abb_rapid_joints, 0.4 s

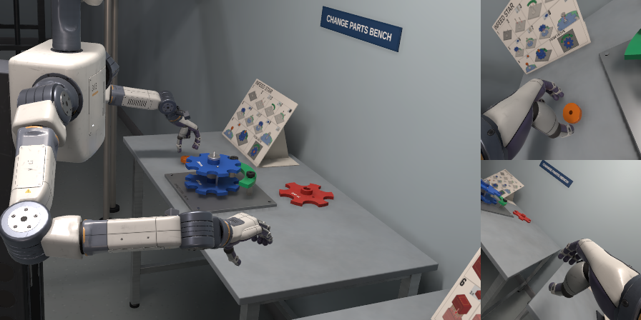R joints 16 60 -15 93 116 -50 -61, 559 -321 213, 31 40 -86, 53 68 50, 56, tips 15 11 125, 21 82 126, 4 82 125, -12 83 122, -27 85 109. L joints -46 52 43 91 46 -47 30, 297 713 70, 0 0 -100, -68 -73 0, 64, tips 15 -7 125, 23 -86 125, 7 -86 125, -10 -40 66, -21 -39 59. Torso joints 832. Base. Camera 548 -1542 887, -2 94 -35, 100 5 8
T_ROB_R: MoveAbsJ [16.4,60.0,-14.7,93.1,115.7,-49.7,-61.0], vmax, fine, tool0;
T_ROB_R: g_MoveTo 55.8;
T_ROB_R: Set_thumb [14.5,11.4,124.7];
T_ROB_R: Set_index [21.0,81.9,125.7];
T_ROB_R: Set_middle [4.1,82.5,125.4];
T_ROB_R: Set_ring [-12.4,82.7,121.7];
T_ROB_R: Set_little [-27.3,84.6,109.4];
T_ROB_L: MoveAbsJ [-46.3,51.6,42.8,90.7,46.3,-47.3,30.4], vmax, fine, tool0;
T_ROB_L: g_MoveTo 64.0;
T_ROB_L: Set_thumb [15.1,-7.1,124.9];
T_ROB_L: Set_index [23.5,-86.0,125.5];
T_ROB_L: Set_middle [6.5,-86.3,125.2];
T_ROB_L: Set_ring [-9.9,-40.3,65.8];
T_ROB_L: Set_little [-21.5,-39.2,59.5];
Set_torso [832.2];
Set_base [0.0,0.0,0.0];

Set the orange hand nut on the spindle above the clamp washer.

T_ROB_R: MoveAbsJ [16.5,60.0,-14.8,93.1,115.6,-49.7,-61.0], vmax, fine, tool0;
T_ROB_R: Set_thumb [14.6,11.2,124.7];
T_ROB_R: Set_index [21.0,82.1,125.7];
T_ROB_R: Set_ring [-12.5,82.6,121.7];
T_ROB_R: Set_little [-27.4,84.4,108.8];
T_ROB_L: MoveAbsJ [-43.9,51.0,39.0,88.6,43.4,-45.0,31.2], vmax, fine, tool0;
T_ROB_L: Set_thumb [15.2,-6.9,124.9];
T_ROB_L: Set_index [24.2,-86.4,125.5];
T_ROB_L: Set_middle [6.5,-86.4,126.0];
T_ROB_L: Set_ring [-9.9,-40.3,65.9];
T_ROB_L: Set_little [-21.2,-39.2,59.5];
Set_base [-0.1,0.0,0.0];
